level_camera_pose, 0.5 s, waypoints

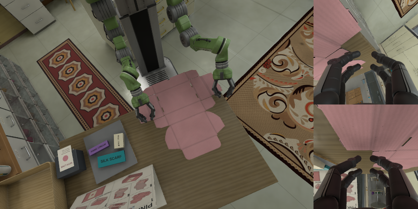R -161 840 263, 24 73 -64, 93 0 36, 19, tips 19 -18 147, 18 18 147, -18 17 147, -18 -17 147. L 256 833 380, 14 75 -65, 94 -30 -15, 25, tips 18 20 146, 18 -20 146, -18 -20 147, -18 20 147. Base. Camera 1771, -12 92 37, 99 13 0
R460710316524573436593500536019t500500500i500500500m500500500r500500500 L564708345514575435594470485025t500500500i500500500m500500500r500500500 B500500500

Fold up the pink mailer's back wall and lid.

R462707323527566430593500536028t500495500i500505500m500505500r500495500 L565707340504575434593521530035t500505500i500496500m500495500r500505500
